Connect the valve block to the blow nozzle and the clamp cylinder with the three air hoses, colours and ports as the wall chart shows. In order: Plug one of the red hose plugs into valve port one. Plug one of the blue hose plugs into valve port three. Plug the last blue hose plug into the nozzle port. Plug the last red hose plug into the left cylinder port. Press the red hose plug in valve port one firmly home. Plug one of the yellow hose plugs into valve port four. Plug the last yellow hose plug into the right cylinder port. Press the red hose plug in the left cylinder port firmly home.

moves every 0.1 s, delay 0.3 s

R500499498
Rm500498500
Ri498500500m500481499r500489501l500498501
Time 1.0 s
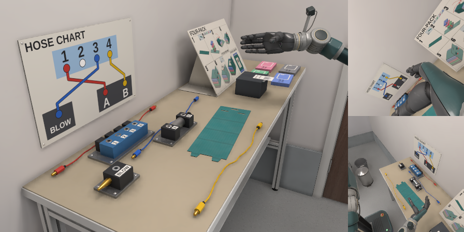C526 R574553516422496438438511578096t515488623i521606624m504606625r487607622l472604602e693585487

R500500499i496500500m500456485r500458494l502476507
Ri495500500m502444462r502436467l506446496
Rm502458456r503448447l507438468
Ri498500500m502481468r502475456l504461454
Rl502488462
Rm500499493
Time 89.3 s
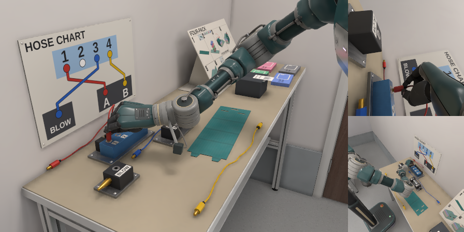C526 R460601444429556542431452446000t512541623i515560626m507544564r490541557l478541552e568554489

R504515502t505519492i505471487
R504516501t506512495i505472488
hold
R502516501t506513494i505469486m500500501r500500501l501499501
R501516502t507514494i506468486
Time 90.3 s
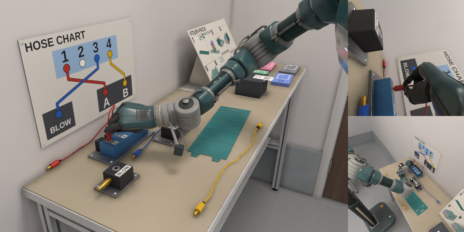C526 R460602445427554542432451446000t510549620i515563627m507545564r490543557l478541552e569555489

hold
R500508500
R499504499
R498499498
R497496498t508519490i507466484r500501499
R498496499
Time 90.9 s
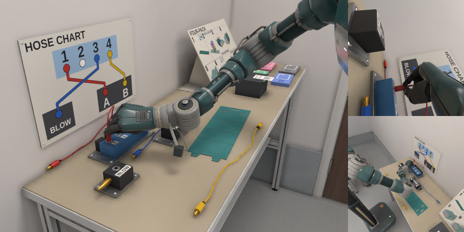C526 R460603445428555542431452446000t510548620i515562627m507545563r490543556l478542551e569555488

hold
Rt508524488
R500499500
hold
hold
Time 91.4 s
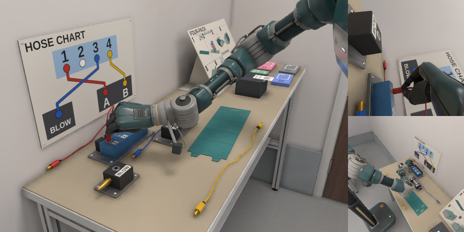C526 R459602444429557542430453446000t510543622i517552624m507545563r490543556l478542551e568554488

R500501500
R500503500i505476487
Rt507515493i503484492m500500502r500499502l500499501
Rt506498499i500500498m500499507r500499504l501498505
Rt505486502i498512501r500496507l501497506
Rt505484502i498514501m500498508r500498508l501498507
Rt505483503i497515502m500498504
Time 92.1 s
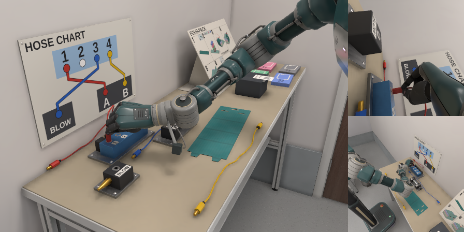C526 R459601444429556542430453446000t510543622i518552624m507544564r490543557l478541551e568555488

Rt502492501i499507500m500500503l500500502
Rt500499500i499501500l500500501
Rt499502500i500498500m499501501r500500501
R501497498501500499500m499501501
R502494497503500496500
